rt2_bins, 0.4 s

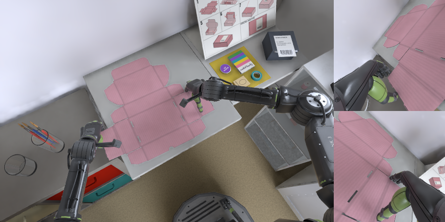R 601 -174 22, -14 -3 -99, 99 -6 -13, 96, tips 15 -12 123, 21 106 124, 4 108 125, -13 107 122, -28 104 102. L 649 243 14, 2 5 -100, -94 33 0, 56, tips 15 -11 124, 21 -82 125, 4 -82 125, -12 -83 122, -27 -85 109. Base. Camera 286 116 903, 34 -17 -92, -49 -87 -2

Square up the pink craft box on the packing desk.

0 105 122 127 129 128 134 0 128 128 128 128 128 128 128 126 128 128 128 128 128 128 128 94 123 127 126 128 134 107 128 128 128 128 128 128 128 128 128 128 128 128 128 128 128 128 128 128
